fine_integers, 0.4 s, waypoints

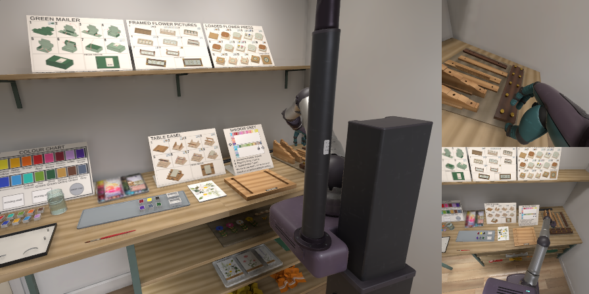R 715 -330 177, 26 -1 -97, -1 -100 1, 35, tips 15 22 124, 24 72 125, 6 72 125, -10 40 66, -21 39 60. Base. Camera -503 506 580, 92 -26 -27, -28 -96 -4
71499,-33027,17746,31057,-179,4139,3512,1496,2172,12395,2378,7177,12517,596,7192,12485,-969,4007,6648,-2125,3928,5971,0,0,0

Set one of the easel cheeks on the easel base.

71582,-33100,17648,31075,-182,4111,3540,1510,2158,12396,2376,7200,12502,596,7142,12492,-980,3994,6588,-2105,3929,5980,9329,-5694,568
